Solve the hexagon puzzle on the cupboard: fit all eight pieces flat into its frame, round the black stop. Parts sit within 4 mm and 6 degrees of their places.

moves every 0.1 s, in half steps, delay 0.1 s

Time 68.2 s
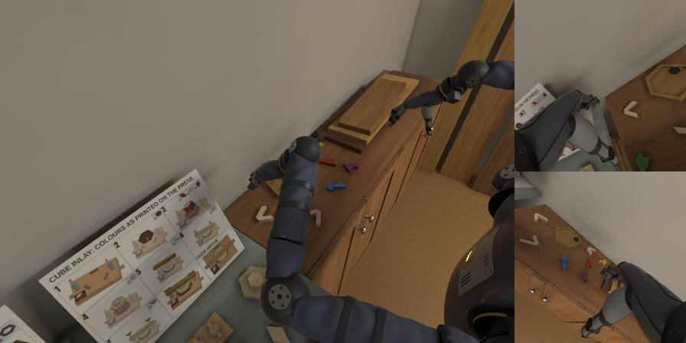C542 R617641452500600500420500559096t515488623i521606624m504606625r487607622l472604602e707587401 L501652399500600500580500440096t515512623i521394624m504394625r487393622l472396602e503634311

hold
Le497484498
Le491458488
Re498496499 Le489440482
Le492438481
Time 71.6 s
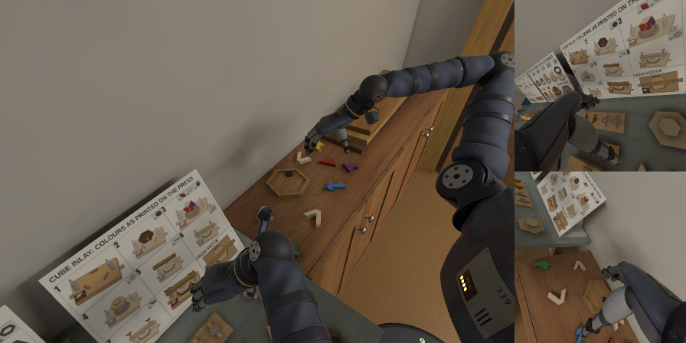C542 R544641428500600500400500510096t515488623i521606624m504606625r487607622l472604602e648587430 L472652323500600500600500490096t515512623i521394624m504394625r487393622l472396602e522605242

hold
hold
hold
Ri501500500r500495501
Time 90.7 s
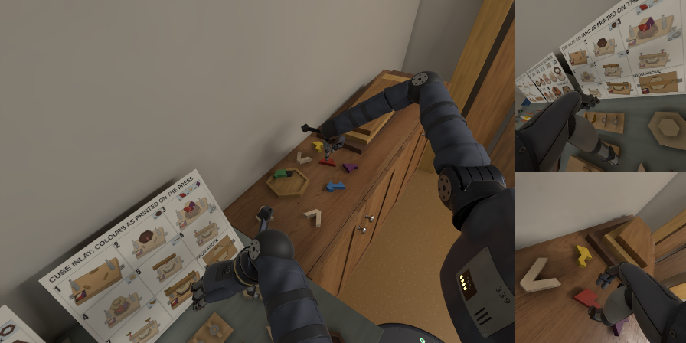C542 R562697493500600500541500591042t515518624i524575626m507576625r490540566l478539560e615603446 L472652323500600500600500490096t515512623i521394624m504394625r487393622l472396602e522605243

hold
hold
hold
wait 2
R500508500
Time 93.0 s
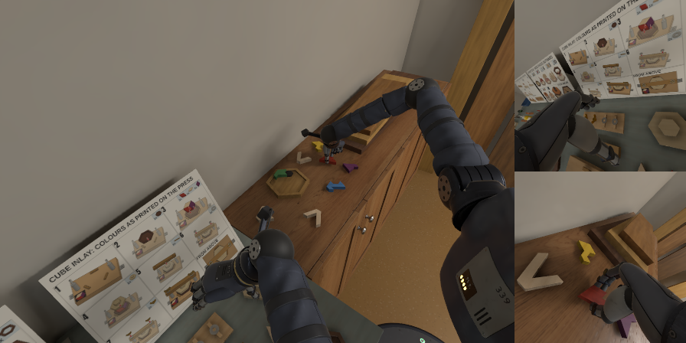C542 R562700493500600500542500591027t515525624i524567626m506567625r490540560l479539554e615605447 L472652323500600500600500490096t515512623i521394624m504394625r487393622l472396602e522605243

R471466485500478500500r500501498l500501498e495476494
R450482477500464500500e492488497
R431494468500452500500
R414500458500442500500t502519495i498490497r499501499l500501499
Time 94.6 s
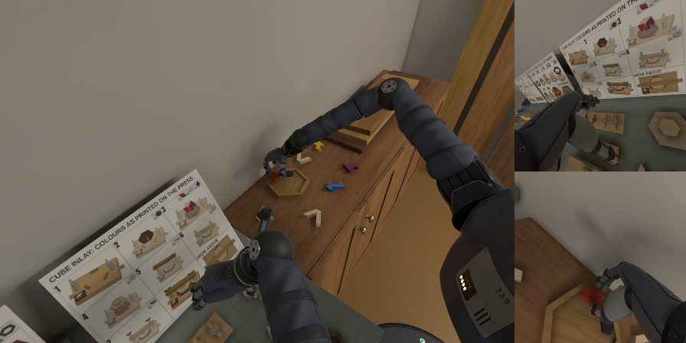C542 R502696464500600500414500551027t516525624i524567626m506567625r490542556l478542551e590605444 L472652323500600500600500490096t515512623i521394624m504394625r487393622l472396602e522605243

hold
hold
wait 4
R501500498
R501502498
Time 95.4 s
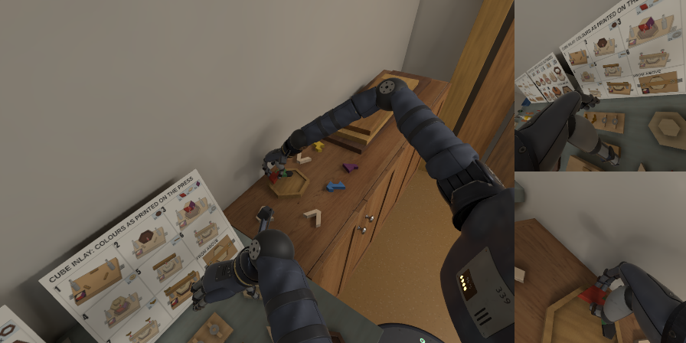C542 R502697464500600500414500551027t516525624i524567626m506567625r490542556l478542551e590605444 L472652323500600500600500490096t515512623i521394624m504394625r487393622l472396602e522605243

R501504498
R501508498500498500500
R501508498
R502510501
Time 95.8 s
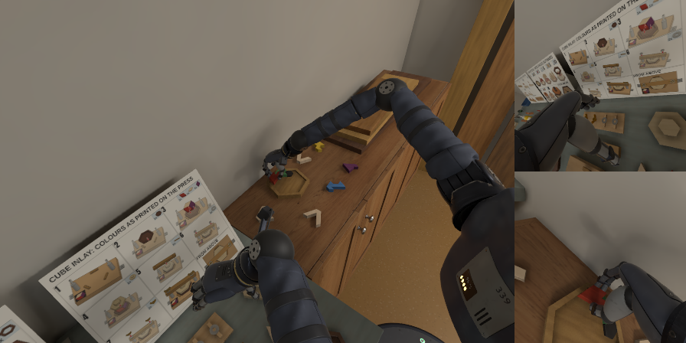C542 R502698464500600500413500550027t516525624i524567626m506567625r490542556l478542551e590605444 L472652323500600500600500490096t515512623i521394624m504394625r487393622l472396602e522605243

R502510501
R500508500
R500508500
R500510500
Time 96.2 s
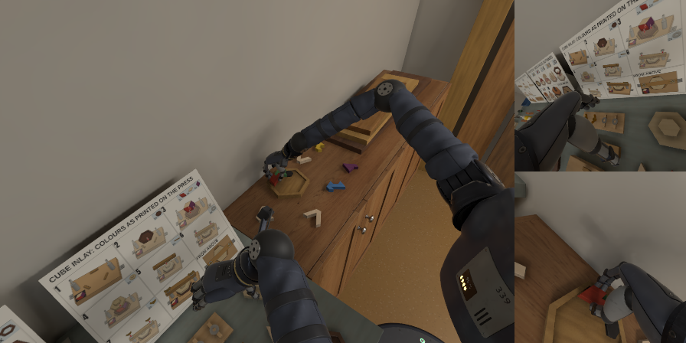C542 R502700464500600500413500550027t516525624i524567626m506567625r490542556l478542551e589606444 L472652323500600500600500490096t515512623i521394624m504394625r487393622l472396602e522605243

R498508499
R497504500
hold
hold
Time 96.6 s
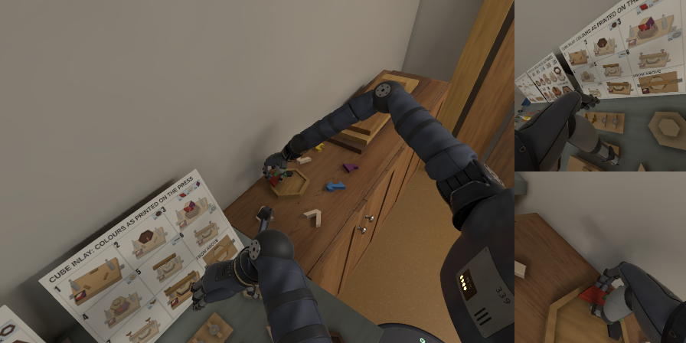C542 R502701464500600500413500550027t516525624i524567626m506567625r490542556l478542551e588607444 L472652323500600500600500490096t515512623i521394624m504394625r487393622l472396602e522605243

hold
R500500500t500510498i499495499m500496499
Rt500499500i500499500m500499500
Rt500499500i500502500m500501500
Rt500498500i500503500m500503500
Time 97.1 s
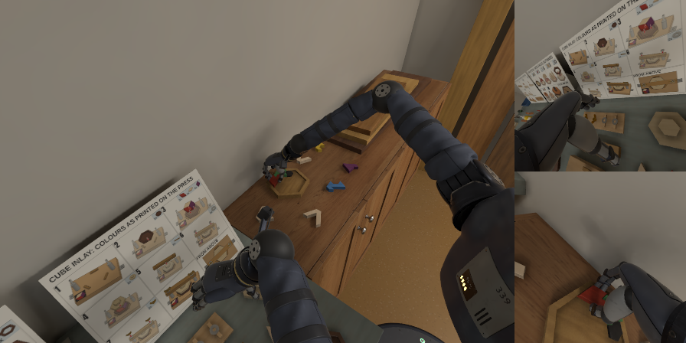C542 R502701464500600500413500550031t515522624i524568626m506568625r490542556l478542551e588607444 L472652323500600500600500490096t515512623i521394624m504394625r487393622l472396602e522605243

Rt500497500i500504500m500504500
Ri500504500m500504500
Ri500504500
Ri500503500
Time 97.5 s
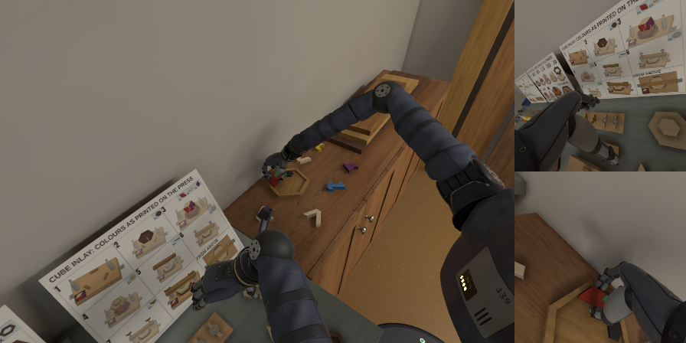C542 R502701464500600500413500550037t515520624i524572626m507572625r490542556l478542551e588607444 L472652323500600500600500490096t515512623i521394624m504394625r487393622l472396602e522605243

Ri500501500
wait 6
R500496500
R500492500
R500488500i500501500r500500503l500499503
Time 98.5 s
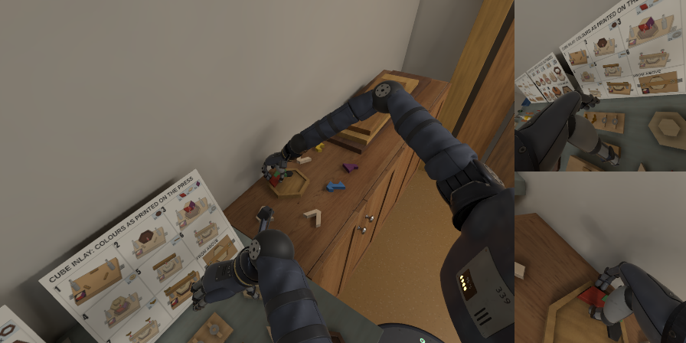C542 R502701464500600500413500550038t515520625i523573626m507573625r490542556l478542551e588606444 L472652323500600500600500490096t515512623i521394624m504394625r487393622l472396602e522605243

R501486498m500501500r500499504
R501488498t500501500r500497505l501498506
R500490500r500499505
R500494500r500499504l500500503
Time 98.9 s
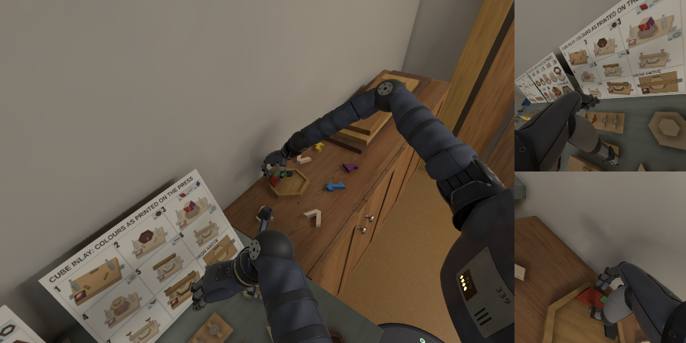C542 R502698464500600500413500550038t515520625i524574626m507574625r490540562l479539556e589606444 L472652323500600500600500490096t515512623i521394624m504394625r487393622l472396602e522605243

Rr500501503l500500502
Rr500500502l500500502
Rr500500502
hold
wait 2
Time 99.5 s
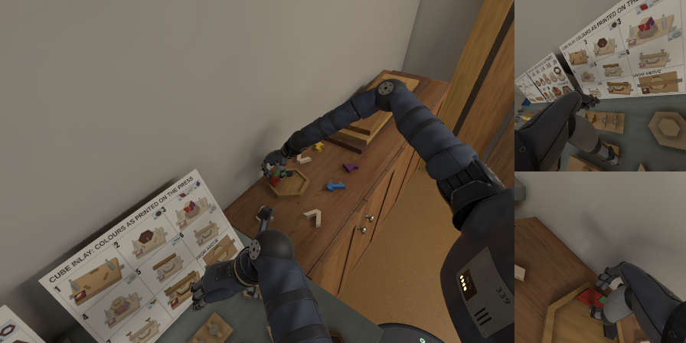C542 R502698464500600500413500550038t515520624i524574626m507574625r490540566l478539559e590606444 L472652323500600500600500490096t515512623i521394624m504394625r487393622l472396602e522605243

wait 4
R500494500
R500486500t500499500i500501500m500501500
R503484500500500503500
R504486498502500507500
R509494494505498514500
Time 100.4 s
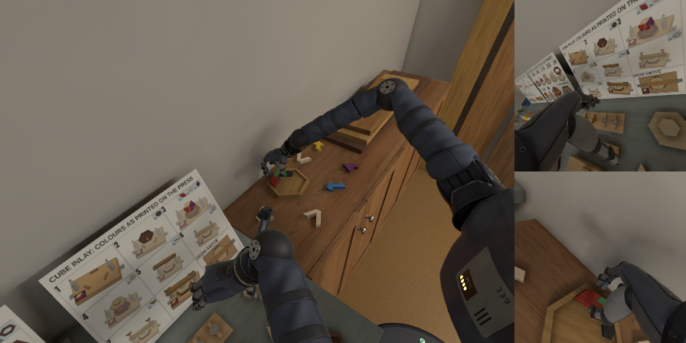C542 R502695464498600501413498550040t515520624i524575626m507574626r490540566l478539559e592605445 L472652323500600500600500490096t515512623i521394624m504394625r487393622l472396602e522605243

R512500491507498518500
R512506491507498520500
R508506493506498519500
R505508496503498512500
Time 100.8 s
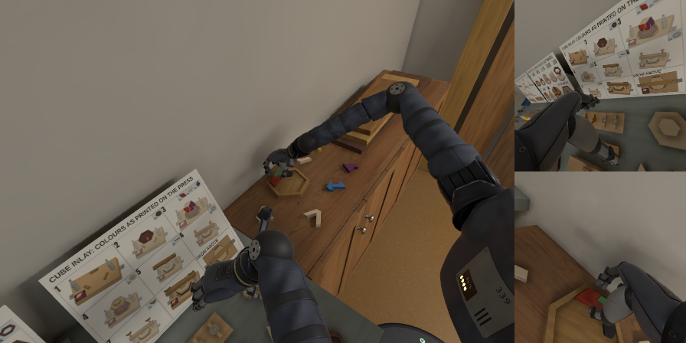C542 R504696463485599505414485548040t515520624i524575626m507575626r490540566l478539559e603614448 L472652323500600500600500490096t515512623i521394624m504394625r487393622l472396602e522605243

R502506497
R501504498502500501500
hold
R500500500
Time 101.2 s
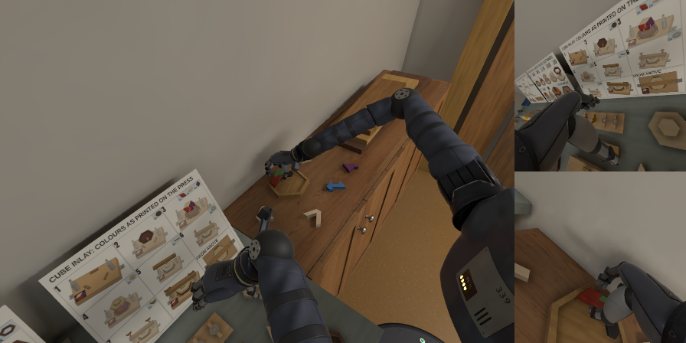C542 R504697462482598506414481547040t515520624i524575626m507575626r490540566l478539559e605617449 L472652323500600500600500490096t515512623i521394624m504394625r487393622l472396602e522605243

hold
R500500500
R500504500
R500508500
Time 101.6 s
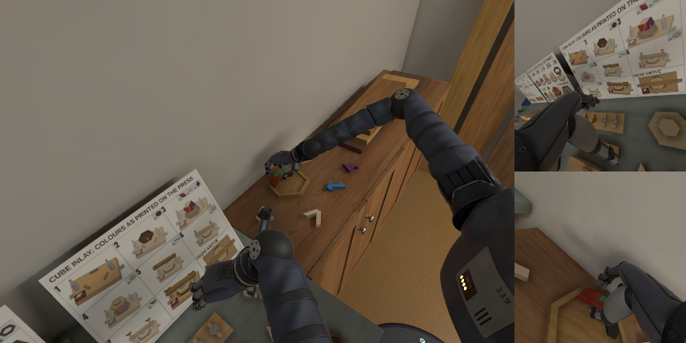C542 R504697463482598506414481547040t515520624i524575626m507575626r490540566l478539559e605616449 L472652323500600500600500490096t515512623i521394624m504394625r487393622l472396602e522605243

R497512500
R496514502
R497514500
R498510499
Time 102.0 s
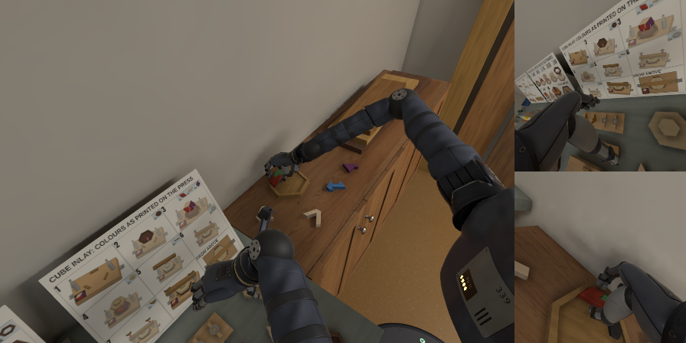C542 R503700463482598506414481547040t515520624i524575626m507575626r490540566l478539559e602617449 L472652323500600500600500490096t515512623i521394624m504394625r487393622l472396602e522605243

hold
hold
hold
Rt500505500i500494500m500494500
hold
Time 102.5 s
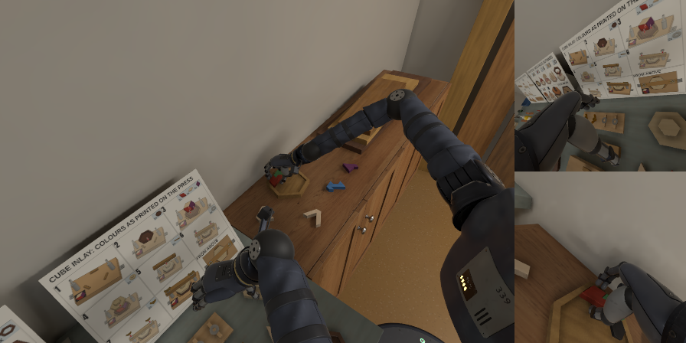C542 R503701463482598506414481547040t515520624i524575626m507574626r490540566l478539559e602617449 L472652323500600500600500490096t515512623i521394624m504394625r487393622l472396602e522605243

R500500500t500505500i500494500
Rt500505500i500495500m500495500
Rt500501500i500498500m500499500
Rt500506499i500497499m500496499r500500499
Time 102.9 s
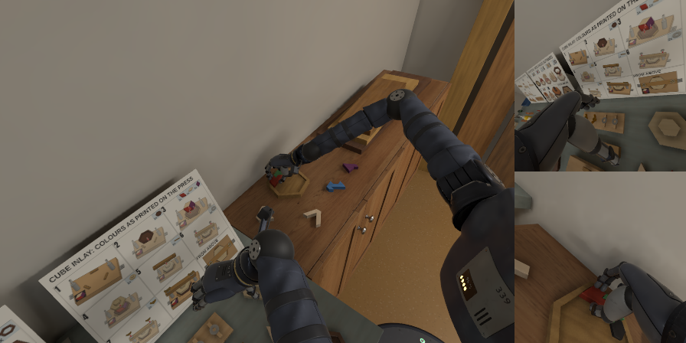C542 R503701463482598506414481547025t515527624i524566626m507568626r490540566l478539559e602617449 L472652323500600500600500490096t515512623i521394624m504394625r487393622l472396602e522605243

Rr500500498l501500498
Rt500507498i500496499m500495498r500500497
Rr500500497l500500497
Rt500505499
Rr500501498
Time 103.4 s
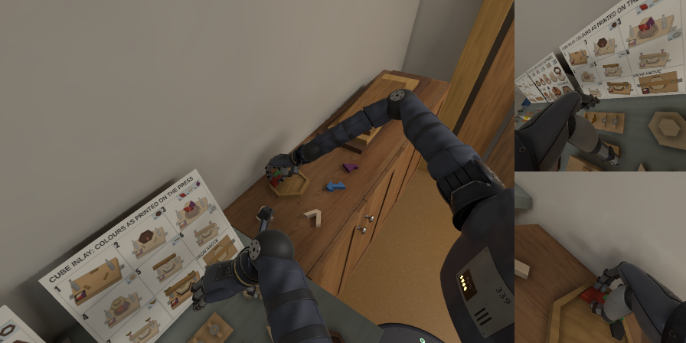C542 R503701463482598506414481547021t515529624i524563625m507567625r490540563l479540556e602617449 L472652323500600500600500490096t515512623i521394624m504394625r487393622l472396602e522605243

Rl500501499
Ri500499500m499495499
Rt500502500m500497500
Rt500500499i500501500m501500500r500499501l500499501
Rt500498500i500502500m500502500
Rt500497500i500504500m500503500
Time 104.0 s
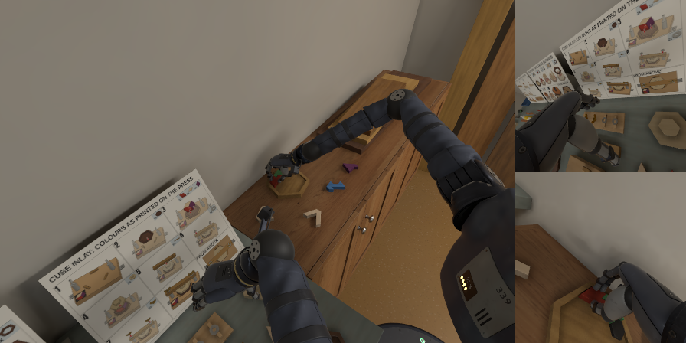C542 R503701463482598506414481547022t515528624i524563625m507568625r490540562l478539556e602617449 L472652323500600500600500490096t515512623i521394624m504394625r487393622l472396602e522605243

Rt500496500i500505500m500505500
Rt500493501i500510501m500506500r500500501l500500501
Rt500493501i500511501m500504500r500500502l501500502
hold
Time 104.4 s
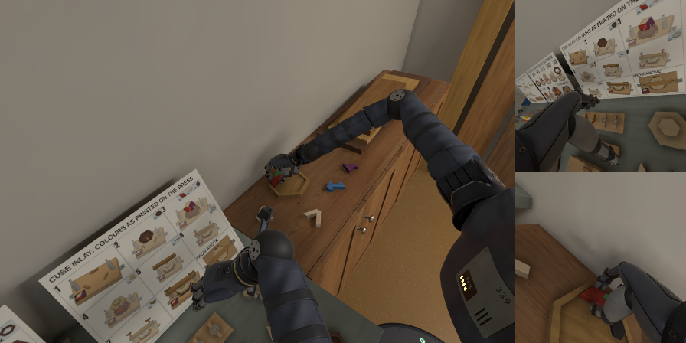C542 R503701463482598506414481547036t515522624i524572625m507574625r490540563l478539557e602617449 L472652323500600500600500490096t515512623i521394624m504394625r487393622l472396602e522605243

Rt500497500i500502500r500500502l501500502
Rr500500502
R500496500m499500500
R500488500l500500501
R501482498
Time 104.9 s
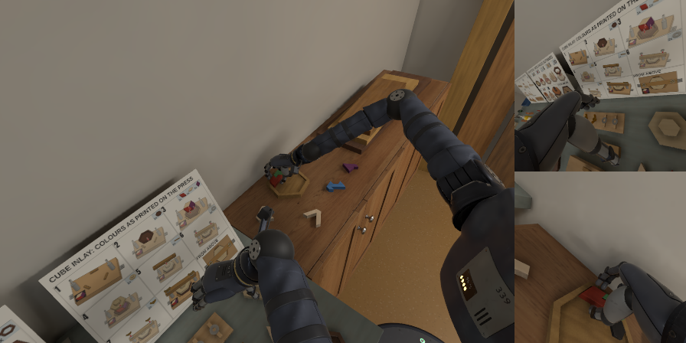C542 R503700463482598506414481547040t515520624i523574625m506574625r490540566l479539559e602616449 L472652323500600500600500490096t515512623i521394624m504394625r487393622l472396602e522605243

R501480498
R500484500
hold
hold
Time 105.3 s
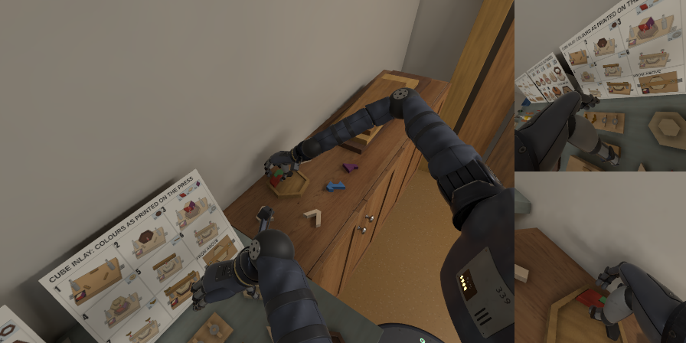C542 R503697463482598506414481547040t515520624i523574625m506574625r490540566l479539560e604616449 L472652323500600500600500490096t515512623i521394624m504394625r487393622l472396602e522605243

hold
hold
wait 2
R508496506498504499500t500505500i500495500m500495500
R518490516498510499500
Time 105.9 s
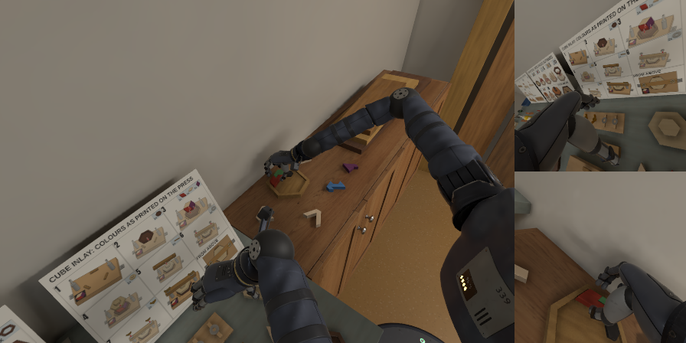C542 R504696463482598506415482549038t515520624i524573625m506573625r490540566l479539560e604616449 L472652323500600500600500490096t515512623i521394624m504394625r487393622l472396602e522605243

R533490533498520496500t500505500m500495500
R548494549498528493500t500501500i500499500m500499500
R562496564496536492500t500505499i500497500m500497499r500500499l500500499
R571500571494542491500t500502500i500498500m500498500r500500501l501500500e564614495
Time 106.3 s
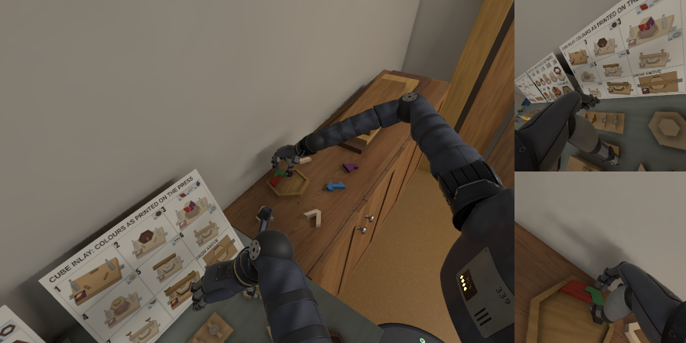C542 R515695475488599506428487568027t515526624i523568625m506568625r490540565l479539559e616627450 L472652323500600500600500490096t515512623i521394624m504394625r487393622l472396602e522605243

R579504575493546490500t500505499i500498499m500497499r499500500l500500499
R583502580492546487500t500499500i500499500m501500500r500500501l500500501
R578500576493544490500
R568498569493540492500t500498501i500500501m500501501
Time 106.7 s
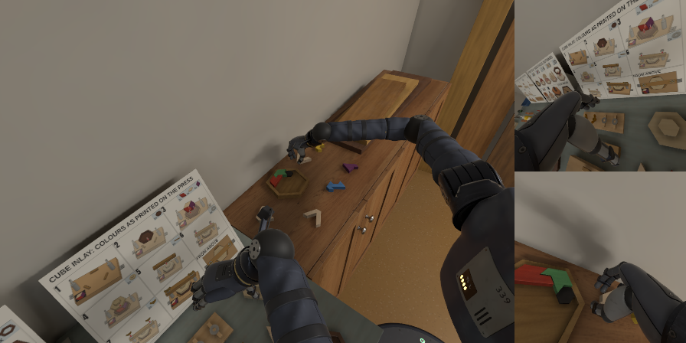C542 R530695489496600503450495586025t515527624i523567625m507567625r490540566l479539560e623642447 L472652323500600500600500490096t515512623i521394624m504394625r487393622l472396602e522605243

R555504557495532494500
R539506542496524495500
R522506524500514497500
R510504510501506498500
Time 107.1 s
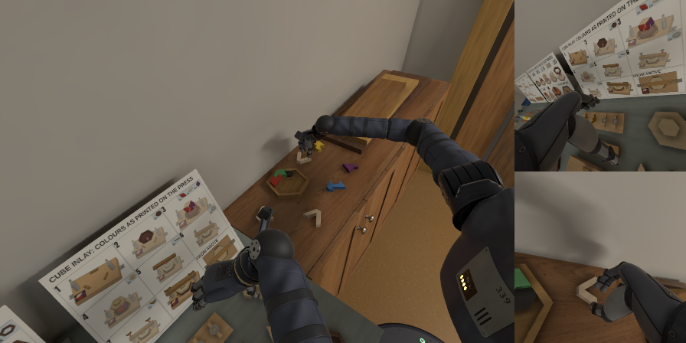C542 R539697499500600500466500594026t515526625i523567626m506567626r490540566l479539560e624643447 L472652323500600500600500490096t515512623i521394624m504394625r487393622l472396602e522605243

R505504504500502500500
hold
hold
hold
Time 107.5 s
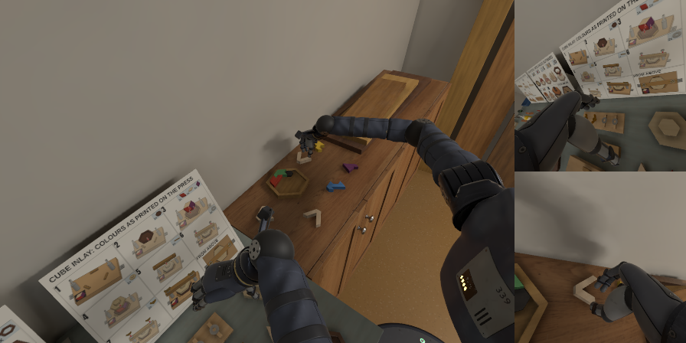C542 R540697499500600500467500594026t515526625i523567626m506567626r490540566l479539560e624644447 L472652323500600500600500490096t515512623i521394624m504394625r487393622l472396602e522605243

hold
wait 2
R500508500
R500520500e499492502
R500530500
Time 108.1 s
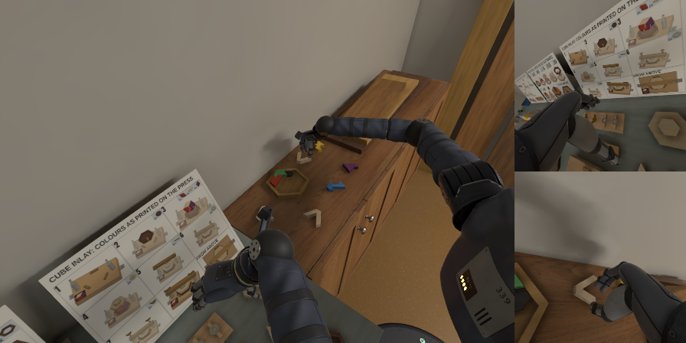C542 R540700499500600500467500594026t515526625i523567626m506567626r490540566l479539560e624643447 L472652323500600500600500490096t515512623i521394624m504394625r487393622l472396602e522605243

R500534497t500505500i500495500m500495500
R498530499t500506500i500494500m500494500
R500520500t500506500i500494500m500494500
R500510500t500505500i500494500m500494500
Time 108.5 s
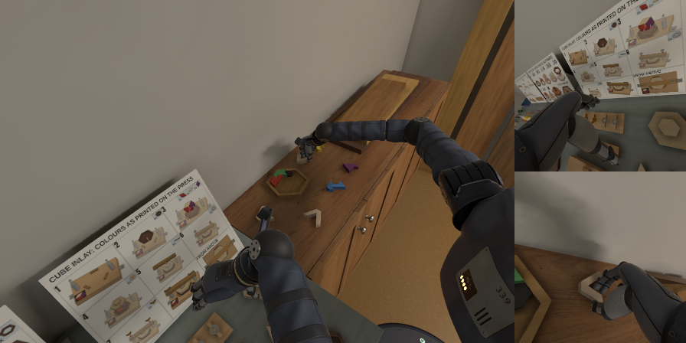C542 R539706499500600500467500594015t515532625i524561626m506562626r490540566l479539560e623642447 L472652323500600500600500490096t515512623i521394624m504394625r487393622l472396602e522605243

Ri500497500m500498500
Rt500507497i499496498m500497498r500500499l500500499
Rt501514495i499494497m500494497r500500497l500500497
Rt502518494i499492497m500492496l501500497
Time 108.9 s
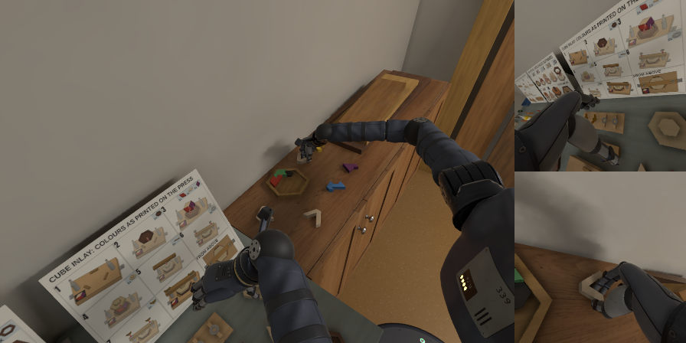C542 R540706499500600500467500594012t515533624i523560625m506560625r490540565l479539559e623643447 L472652323500600500600500490096t515512623i521394624m504394625r487393622l472396602e522605243

Rt502517494i499492497r500500497
R500496500t502518494i498491497m499491496r500500497l501501497
R500488500
R501478498t502517494r500500497
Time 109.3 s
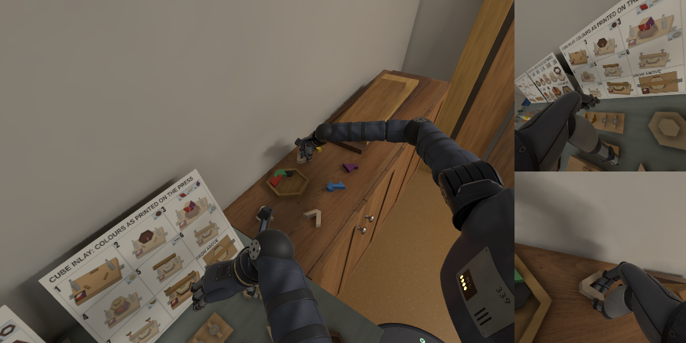C542 R539705499500600500467500594011t515534624i523560625m506560625r491540561l479540555e623643447 L472652323500600500600500490096t515512623i521394624m504394625r487393622l472396602e522605243

R501464498r500500497l500500498
R500452497500498500500
R494456491500490500500r499501497l500500498
R490468483500478500500
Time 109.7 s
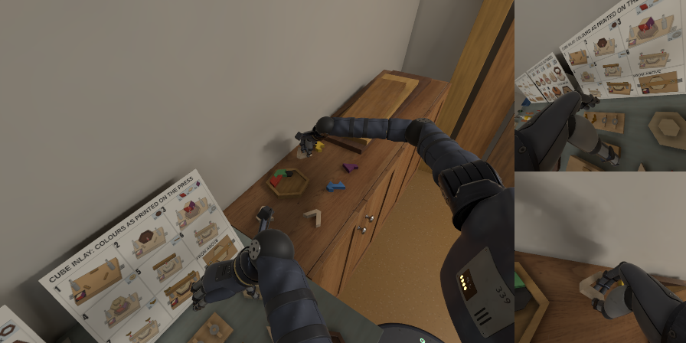C542 R539695498499600500462500592011t515534624i523560625m506560625r490540558l479540553e625644447 L472652323500600500600500490096t515512623i521394624m504394625r487393622l472396602e522605243

R485482471500464500500
R479494459500452500500r500501499l500501499
R471498448500440500500e512506497
R468500443500432500500
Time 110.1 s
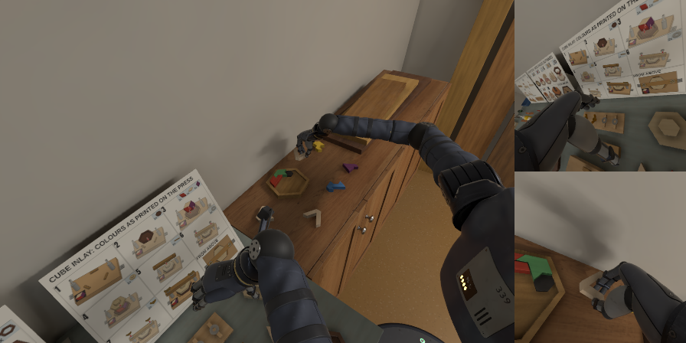C542 R535694490500600500434500576011t515534624i523560625m506560625r490541557l478541552e628646446 L472652323500600500600500490096t515512623i521394624m504394625r487393622l472396602e522605243

R466498439500428500500r500501499l500501499
R466498439500426500500
R466500439500426500500
R466500439499426502500
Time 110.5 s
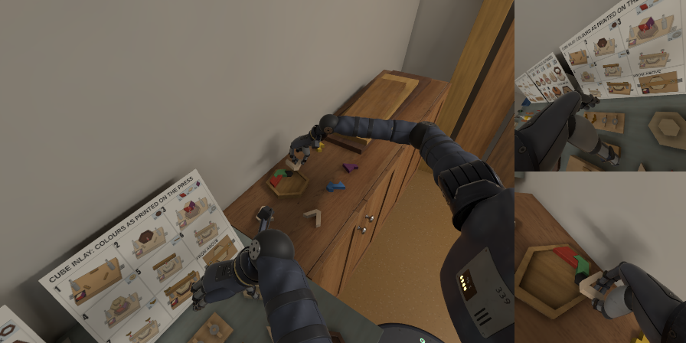C542 R527694477501600501405500531011t515534624i523560625m506560625r490542556l478542551e626645446 L472652323500600500600500490096t515512623i521394624m504394625r487393622l472396602e522605243

R464500438499426502500
R466498439499428502500e455444516
R472498451497442500500e454414515
R481498466498456499500e450384513
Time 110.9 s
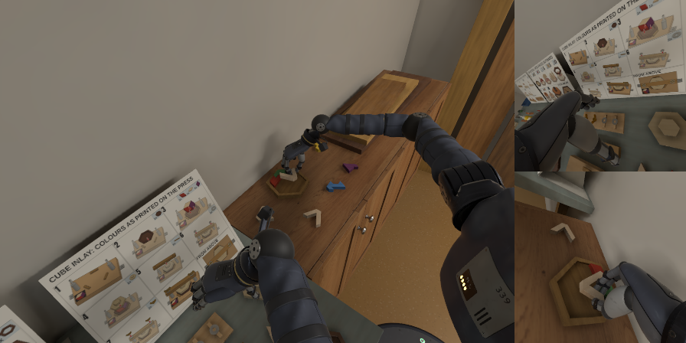C542 R520694464500600500402500480011t515534624i523560625m506560625r490542556l478542551e618633449 L472652323500600500600500490096t515512623i521394624m504394625r487393622l472396602e522605243

R486498475500464500500e445396503
R485502474500466500500
R483506472499468502500
R487510478499474502500
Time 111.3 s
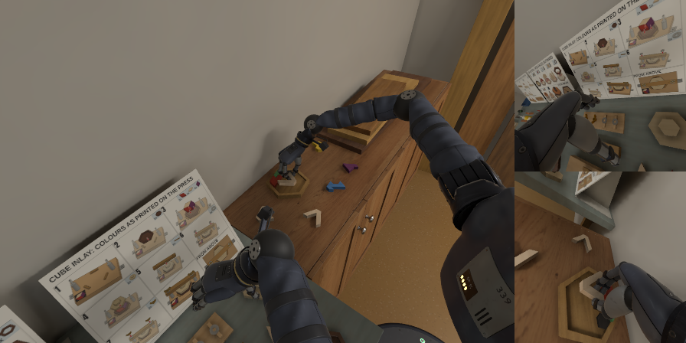C542 R517695458500600500410500456011t515534624i523560625m506560625r490542556l478542551e607617449 L472652323500600500600500490096t515512623i521394624m504394625r487393622l472396602e522605243

R494510488500486500500
R499506494500494500500
hold
R500500500
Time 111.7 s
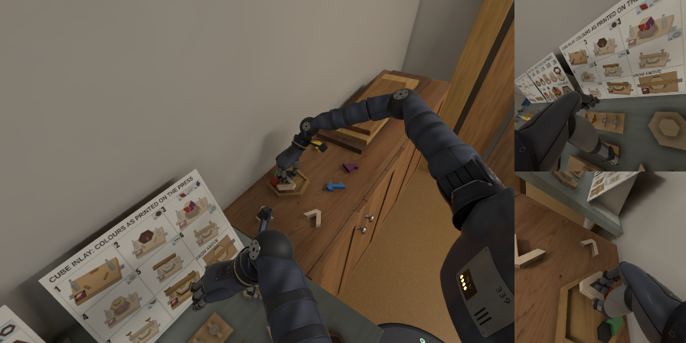C542 R516696456500600500414500449011t515534624i523560625m506560625r490542556l478542551e604617449 L472652323500600500600500490096t515512623i521394624m504394625r487393622l472396602e522605243

hold
hold
hold
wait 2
R502500501
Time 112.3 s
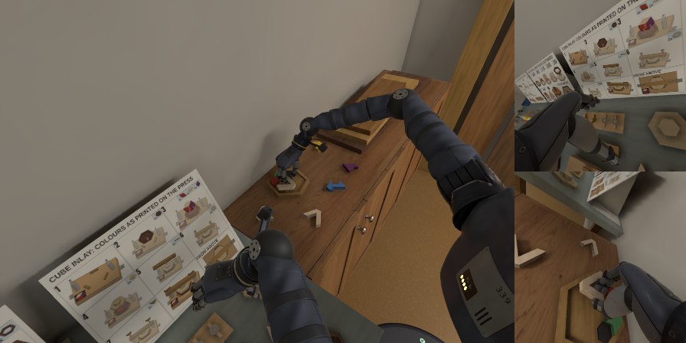C542 R516696456500600500414500449011t515534624i523560625m506560625r490542556l478542551e604617449 L472652323500600500600500490096t515512623i521394624m504394625r487393622l472396602e522605243

R502502501
R502502501
R500504503
R500506503
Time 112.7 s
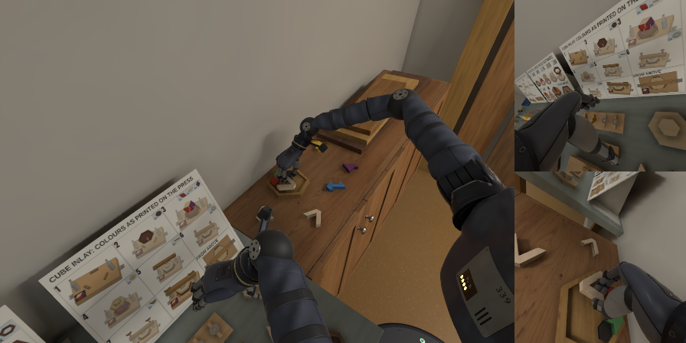C542 R516697457500600500414500449011t515534624i523560625m506560625r490542556l478542551e603617449 L472652323500600500600500490096t515512623i521394624m504394625r487393622l472396602e522605243

R502508501
R501510498
R500510500
R500510500
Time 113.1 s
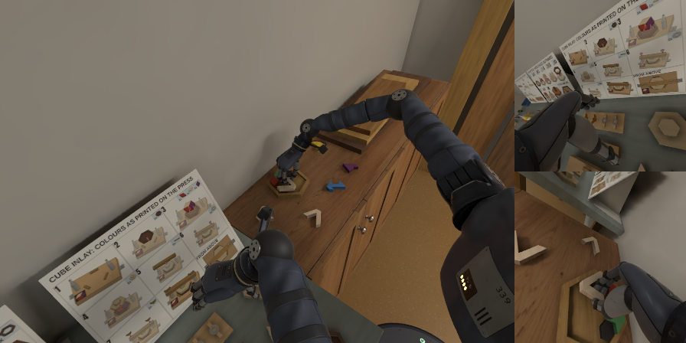C542 R516699457500600500414500449011t515534624i523560625m506560625r490542556l478542551e603617449 L472652323500600500600500490096t515512623i521394624m504394625r487393622l472396602e522605243

R500512500
R501512498
R500510497
R500506497
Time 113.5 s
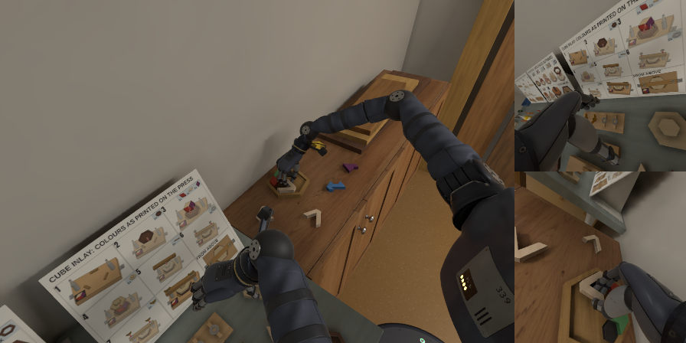C542 R516702457500600500414500449011t515534624i523560625m506560625r490542556l478542551e602618449 L472652323500600500600500490096t515512623i521394624m504394625r487393622l472396602e522605243

R500504497
hold
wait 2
Rt500509497i500495498m500496498
Rt499500500i500499500m500499500
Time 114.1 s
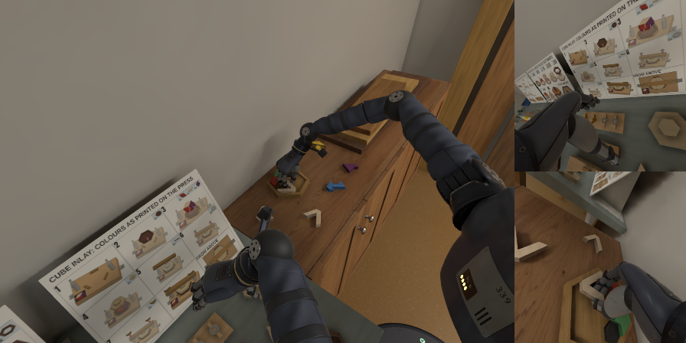C542 R516702457500600500414500449011t515534624i523560625m506560625r490542556l478542551e601618449 L472652323500600500600500490096t515512623i521394624m504394625r487393622l472396602e522605243

Rt500499500i500502500m500502500
Rt500498500i499503500m500503500
Rt500497500i500504500m500504500
Ri500503500
